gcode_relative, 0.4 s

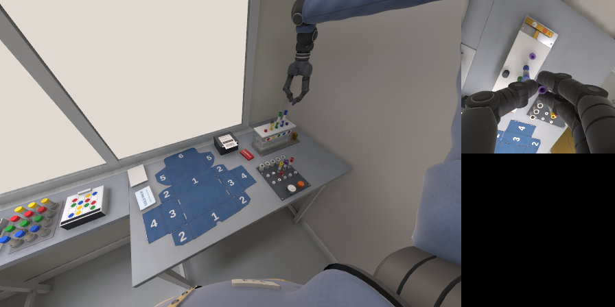R 857 -454 303, -7 -6 -100, -72 -69 9, 0, tips 0 -11 177, 15 8 178, -15 12 179. Base. Camera 138 -18 669, 70 -10 -71, -14 -99 0

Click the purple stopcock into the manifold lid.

G91 G1 X14.7 Y-6.4 Z-66.5
